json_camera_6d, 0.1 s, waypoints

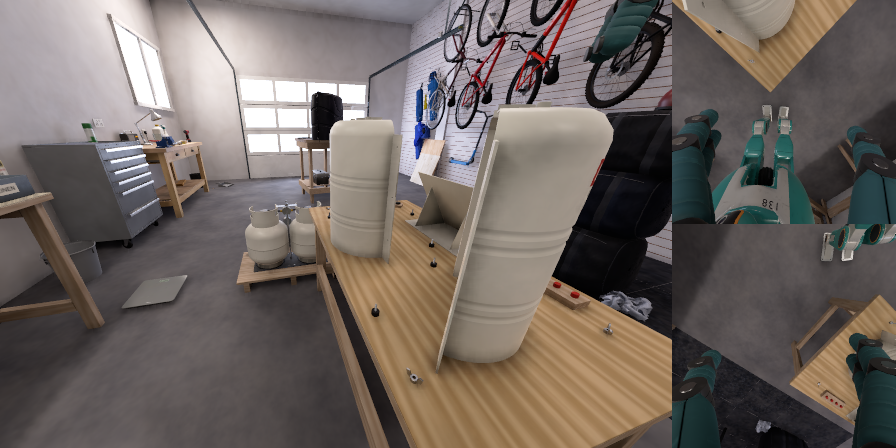R 545 -6 -140, 0 92 39, -83 -22 52, 126, tips 0 -75 146, 12 74 147, -12 74 147. L 239 -107 104, 0 92 39, 83 22 -52, 126, tips 0 75 145, 12 -74 147, -12 -74 147. Base. Head 34 23. Camera 1080, 0 -92 -39
{"right": {"position": [0.545, -0.006, -0.140], "rotation": [-0.564, 0.322, -0.761, -0.826, -0.220, 0.519], "gripper": 0.126, "thumb": [0.000, -0.075, 0.146], "index": [0.012, 0.074, 0.147], "middle": [-0.012, 0.074, 0.147]}, "left": {"position": [0.239, -0.107, 0.104], "rotation": [0.564, -0.321, 0.761, 0.826, 0.220, -0.519], "gripper": 0.126, "thumb": [0.000, 0.075, 0.145], "index": [0.012, -0.074, 0.147], "middle": [-0.012, -0.074, 0.147]}, "base": [0.000, 0.000, 0.000], "head": [0.600, 0.399]}

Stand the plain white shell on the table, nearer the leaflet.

{"right": {"position": [0.546, -0.005, -0.140], "rotation": [-0.564, 0.320, -0.761, -0.826, -0.220, 0.519], "gripper": 0.126, "thumb": [0.000, -0.075, 0.146], "index": [0.012, 0.074, 0.147], "middle": [-0.012, 0.074, 0.147]}, "left": {"position": [0.240, -0.107, 0.105], "rotation": [0.563, -0.321, 0.762, 0.826, 0.219, -0.519], "gripper": 0.126, "thumb": [0.000, 0.075, 0.145], "index": [0.012, -0.074, 0.147], "middle": [-0.012, -0.074, 0.147]}, "base": [0.001, 0.019, -0.023], "head": [0.596, 0.397]}
